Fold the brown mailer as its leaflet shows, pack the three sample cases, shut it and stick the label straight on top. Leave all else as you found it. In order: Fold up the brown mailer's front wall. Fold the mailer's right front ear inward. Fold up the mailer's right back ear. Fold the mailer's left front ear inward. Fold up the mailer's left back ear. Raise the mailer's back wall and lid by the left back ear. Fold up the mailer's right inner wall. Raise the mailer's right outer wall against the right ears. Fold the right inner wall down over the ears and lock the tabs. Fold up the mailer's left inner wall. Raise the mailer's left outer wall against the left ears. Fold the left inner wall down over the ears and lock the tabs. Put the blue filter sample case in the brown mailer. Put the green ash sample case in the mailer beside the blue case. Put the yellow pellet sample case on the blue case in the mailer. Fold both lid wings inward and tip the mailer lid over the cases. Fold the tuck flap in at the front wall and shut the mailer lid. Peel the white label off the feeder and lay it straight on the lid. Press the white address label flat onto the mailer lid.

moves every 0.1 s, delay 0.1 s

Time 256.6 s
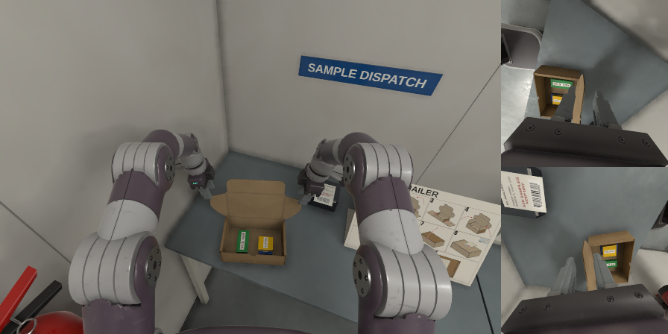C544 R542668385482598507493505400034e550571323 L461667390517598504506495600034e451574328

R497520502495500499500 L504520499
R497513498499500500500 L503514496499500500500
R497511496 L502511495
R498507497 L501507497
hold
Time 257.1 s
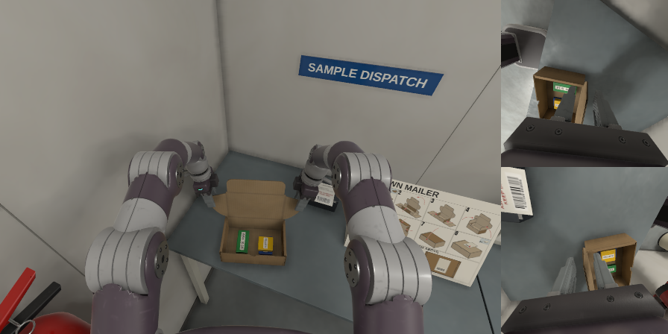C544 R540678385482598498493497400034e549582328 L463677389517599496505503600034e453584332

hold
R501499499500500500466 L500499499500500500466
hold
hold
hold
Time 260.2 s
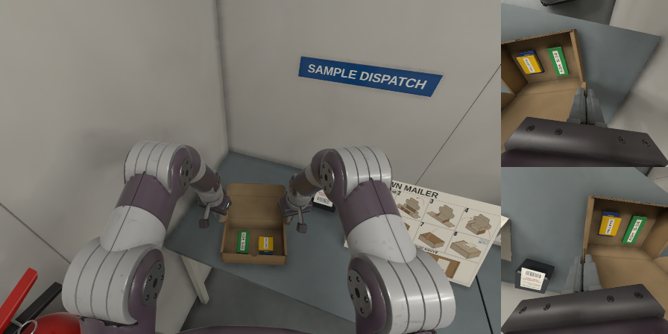C544 R531680373497598522403502476006e539569317 L470680376505598521407497537006e461569320

R495502494504511504500 L505501494505490497500
R497501496 L503501497503494497500
hold
R499500499500501501500 L501499499
hold
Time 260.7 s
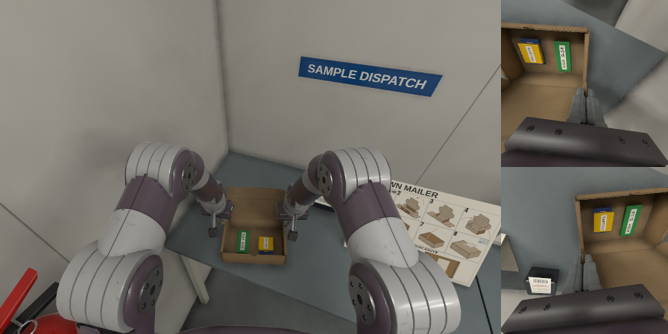C544 R529681371496596529400498494006e537568315 L473681374505596528402500518006e463568318

hold
R498501498501504502500 L502500497502496498500
R496502496503507504500 L503501495504492496500
R494504494505510506500 L505502494506490494500
R493505492507512507500 L506504492507488492500
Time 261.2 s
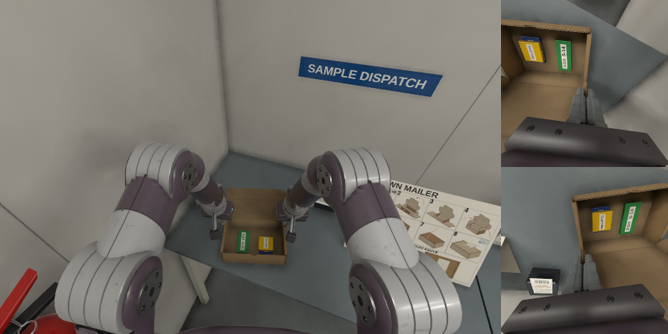C544 R528681370496595531400496499007e537568315 L473681373505595531401501514006e463568317

R493508490510507505500 L507507489511491494500
R490510490513506503500 L509509488513494496500
R489509491512502501500 L507508490512497498500
R496507494510503498500 L502505494509498499500
R499506495509504496500 L500504496508498500500
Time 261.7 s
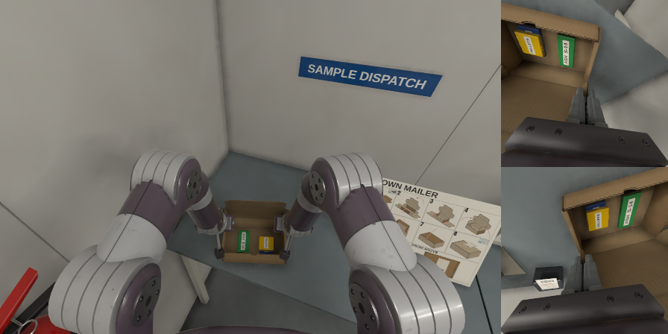C544 R527685367497587549401492507007e533570314 L474685369506587549400504505007e466571316

R500506495510503495500 L499505495509498500510
R500509493512501495500e486518506 L498507493512501500500
R501511491514498496500e487524508 L498509492514503501500
R501511492511497497500e494516504 L499509494513503501500e506523511
R501508495509497498500e494520504 L499507495511502501500
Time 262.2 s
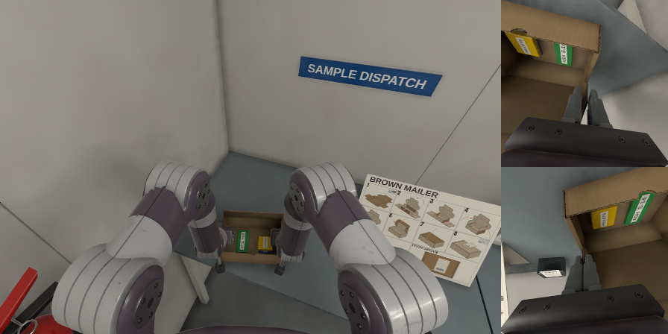C544 R526688364505574567400498509006e526577316 L474688366504574567400501505016e468578316

R501507497507498498500 L499506497510502501500
R501507497506498498500 L498506497510502500500
R501504498504499498500 L499505499512501500500
L501503501515501499500
L502503501516501499500
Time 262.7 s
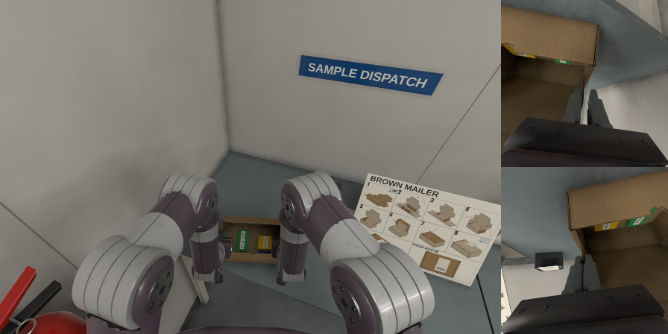C544 R527691362505564577400501505006e524585317 L473692365506559580400499508016e471589320

L502502501516500499500
L502502501515500499500
L502502500515500499500
L502502500516500499500
L502502500515500499500
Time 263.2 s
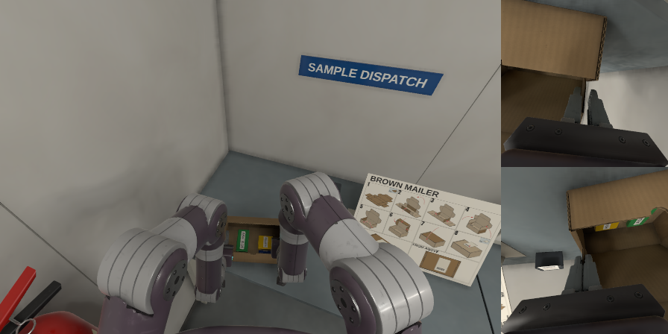C544 R527691362505564577400501506006e524585317 L474693366507537593400499509016e474606321

L501504499509500499500
L500505498
L500505499
L500504500500500500484
L497502500
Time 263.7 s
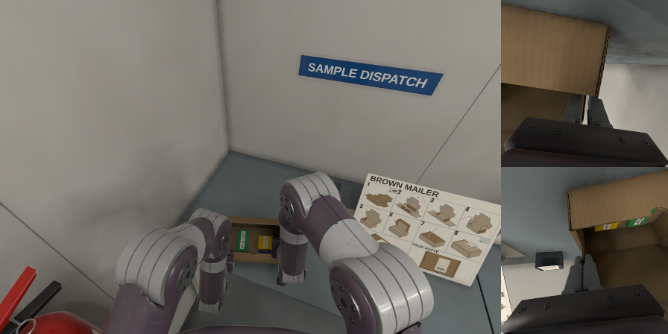C544 R527691362505564577400501506006e524585317 L475696366508521598400499508016e475617320

L495500499
L496500499
L497501500
hold
hold
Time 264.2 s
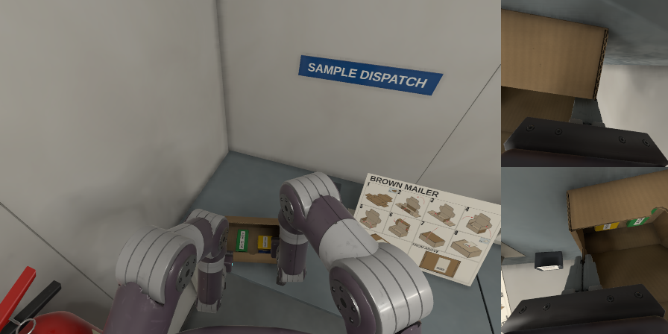C544 R526691363505564577400501505006e524585317 L474696367508521597400499509002e473617320

R501500499499500500514 L498503500
R501498496 L499505500
R500485482 L500505499
R499473469500500499500
R505473474499496494500
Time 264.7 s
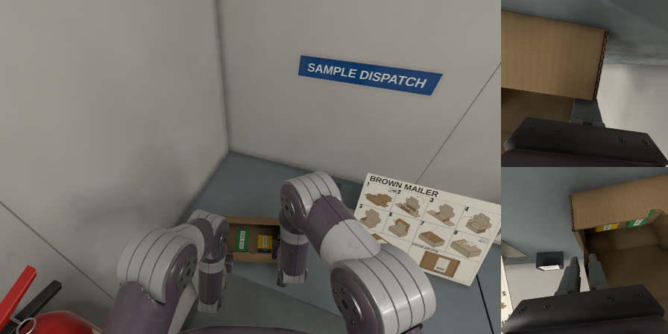C544 R527689359505564576400501505020e523583316 L474697367508520598400498508002e473618321

R512481487498491488500
R517485497497489485500
R517486500497489485530
R514486501497488485500
R512486502497488485500
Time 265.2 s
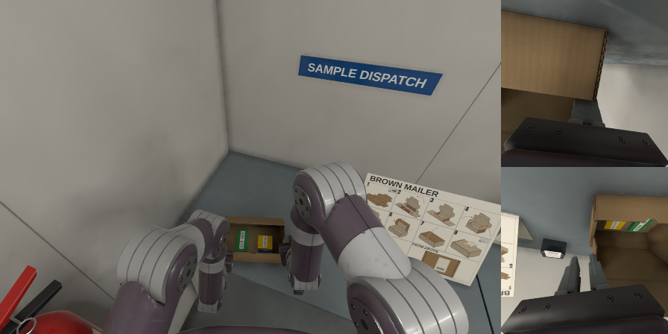C544 R532679352506566575402518492020e528571311 L474697367508520598400498508002e473618321

R509485505497488485500
R506484508497488485500
R503484511496488485500
R501484513496488486500
R500484514497487486500
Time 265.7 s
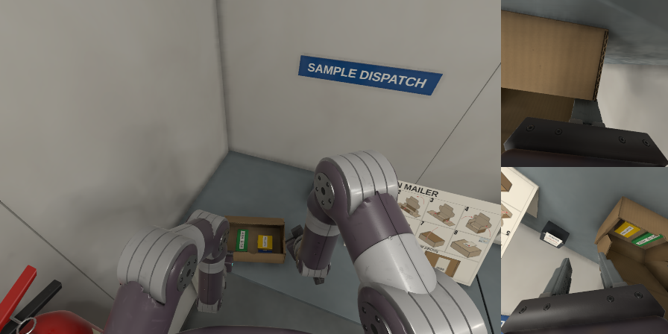C544 R537670355508569572417545467050e534562307 L474697367508520598400498508002e473618321

R499484513497487486500
R499483513497487486500
R498483513496487486500
R496486512496488487500
R493488511497488488500
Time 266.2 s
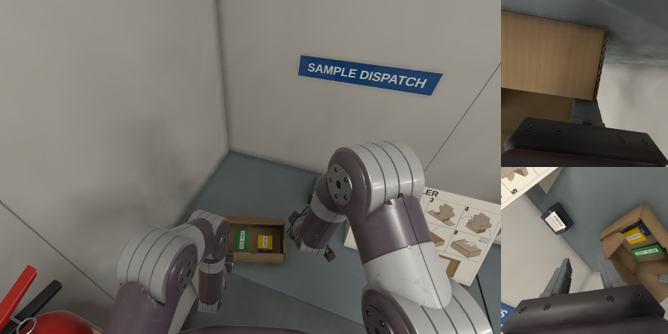C544 R537663362509570570439560448050e536555303 L474697367508520598400498508002e473618321

R489490509497487489500
R485493507497487490500
R481496505497488491500
R477499503496489492500
R474501501496489492500
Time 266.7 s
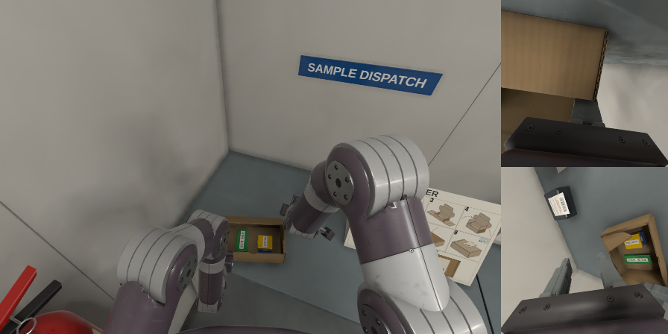C544 R530657367508573568468566432050e533552301 L474697367508520598400498508002e473618321

R473502501497488493500
R474501501497488493500
R477501500498489494500
R484501500499493496500
R492500500
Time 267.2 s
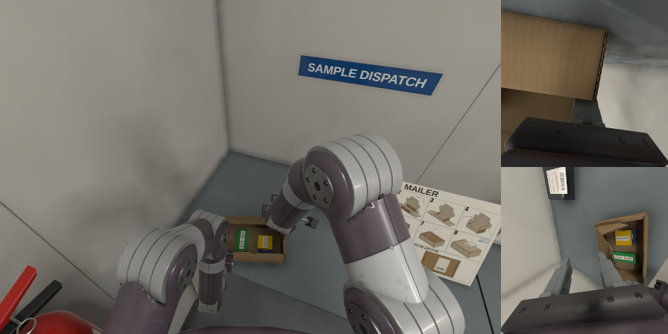C544 R517658367505576565492565424050e527552302 L474697367508520598400498508002e474618321

R497500500
R499500500
R499500500
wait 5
R500500501
hold
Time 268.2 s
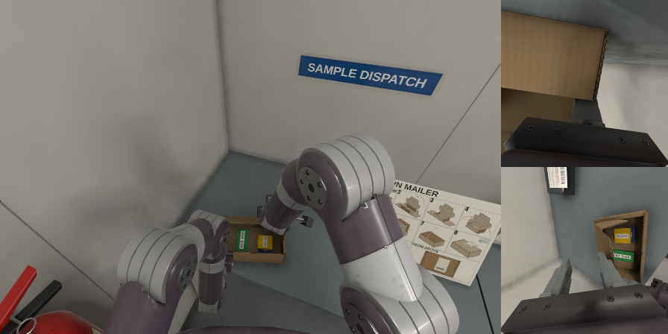C544 R515658367504576565495565424050e525552302 L474697367508520598400498508002e473618321

hold
R499500500
hold
R500500499499500500500
R500504495498499500500 L500506499
R499509491496499500504
R499514488495499500500
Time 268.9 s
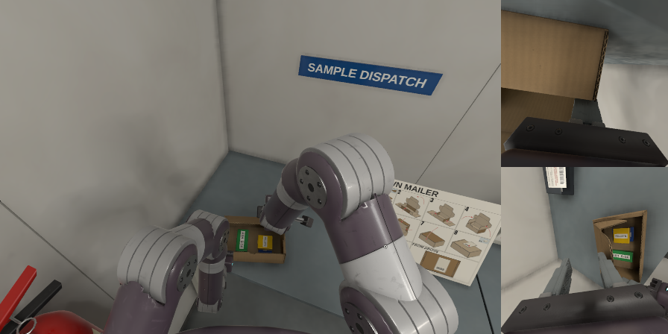C544 R515659366504577564495564423050e525553302 L474697367508519598400498508002e474618321

R499516488495499501504
R499520488494500501500
R499522491494500500504 L499506500
R499524494494500500500
R499525497494500500500
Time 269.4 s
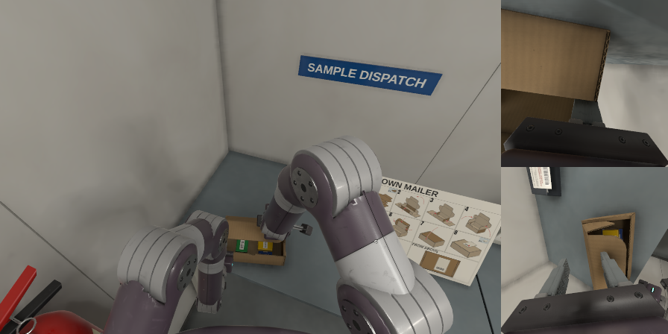C544 R514667362503582558495558418059e524556305 L474697367509519598400499510002e473619321

R500523500495500500500
R500519504497500500492
R500515506
R500512508499499501493
R500510508
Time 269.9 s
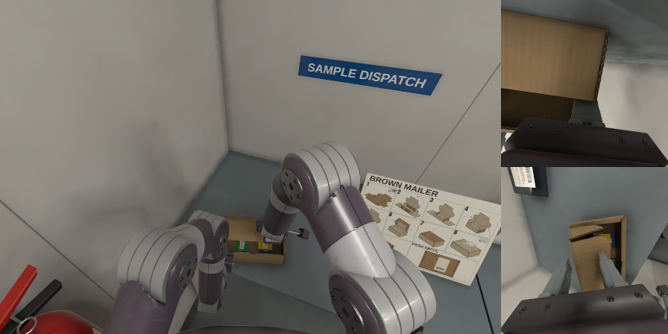C544 R514677362503585552495552415052e522563311 L474697367508519598400499509002e473619321

R501509508500500500493
R500507508
R500507507500500500491
R501505507500500500500
R501505505500500500500
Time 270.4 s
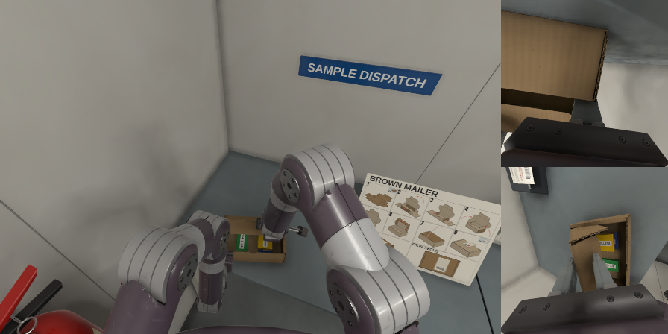C544 R514680366503585553495553415032e522566314 L474697368508519598400498508002e473619321

hold
R500503503500500500500
hold
R500502502
L499506499
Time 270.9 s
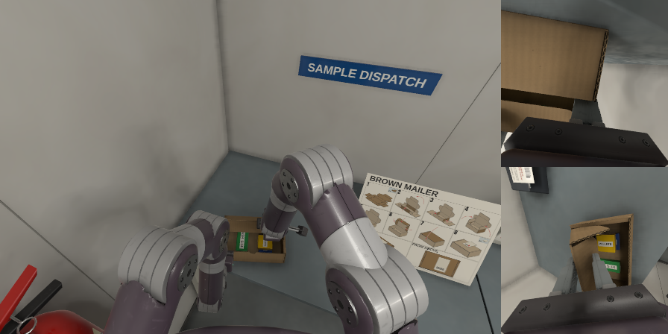C544 R514681367503585553495553415031e522567315 L474697368508519598400498508002e473619321

L499503499
L500499499498500500514
L500498499
hold
hold
L500499498498500500500
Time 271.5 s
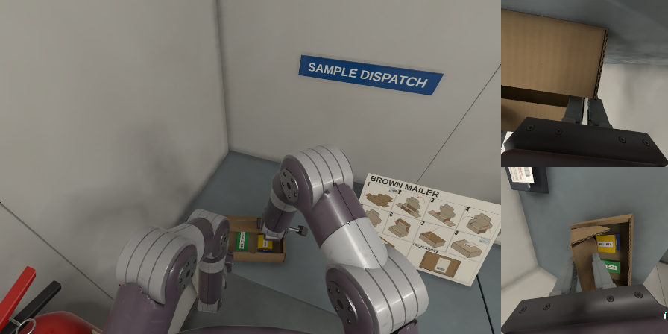C544 R515681367503585553495553415031e522567314 L474696367508520598400498508016e474617320

L500498492494499499500
L500497484489497499500
L499498476486497500500
L498499472487499501500
L493500480492500501500
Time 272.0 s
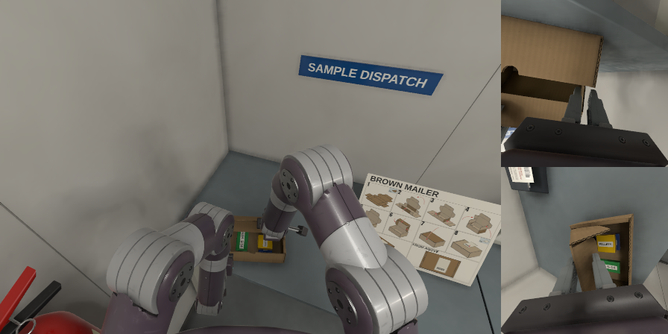C544 R514681367503585553495553415031e522567314 L474695359505536593400500505016e477609318

L487500492
L482499500
R500501499 L480497504
R500506495502500500500 L479495509
R500512491504500500500 L480493512
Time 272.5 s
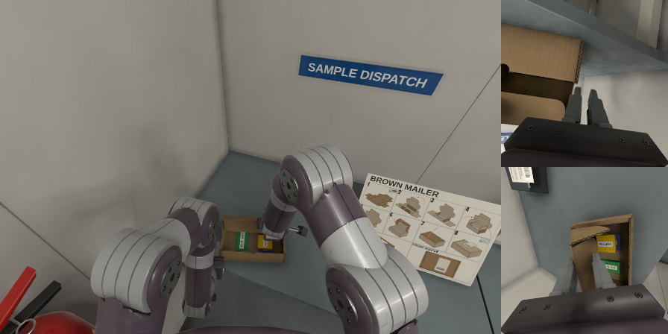C544 R515681367503585553495553416031e522567314 L465695357505541591400500506016e469606320

R500516490507500499500 L487495508
R500517491508500499500
R500517491509500499500
R501517492509500500500
R501517493509500500500
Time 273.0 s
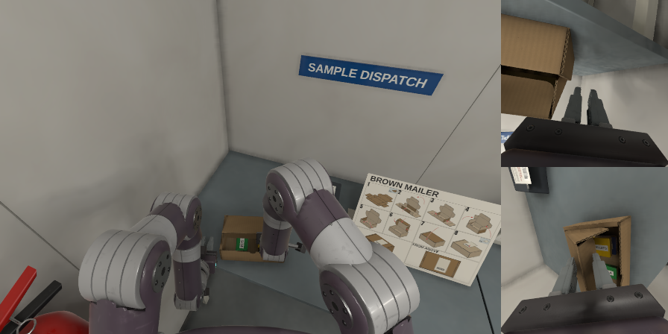C544 R514689363504576565496565424031e517575316 L461693360505540591400500506016e460604322

R500516494508500499505
R500511494501500500500
R500505493493500501500
R500501493488500501500
R500501493487500500510
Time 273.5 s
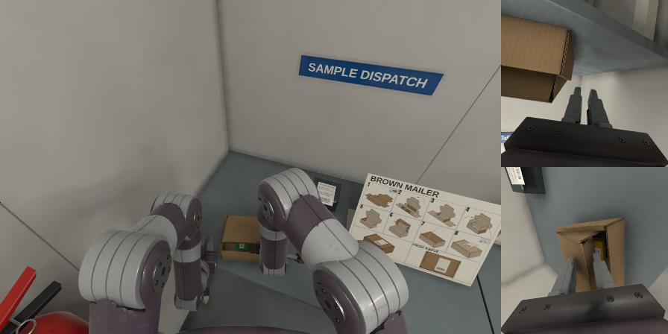C544 R514695359503575566496566425038e514583317 L461693360505540591400500506016e461604322

R501500493485500500500
R500500492483500501508
R500500490484500502500
R500501490487500501500
R500506492491500500500
